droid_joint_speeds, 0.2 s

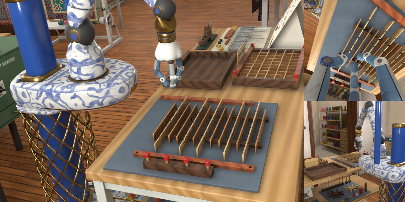R joints -7 17 -18 123 8 42 -17, 423 -58 161, -1 0 -100, 100 1 -1, 16, tips 0 -16 146, 14 8 147, -14 8 147. Torso joints 579. Base. Camera 871 -1140 671, -39 81 -44, 92 38 -12

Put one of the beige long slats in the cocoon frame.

[0.28, 0.54, 0.15, -0.01, 0.26, -0.53, -0.39, 0.89, 0.000, 0.000, 0.000, 0.000, 0.000, 0.000, 0.000, 0.000, 0.000, 0.000, 0.000, 0.000, 0.00]
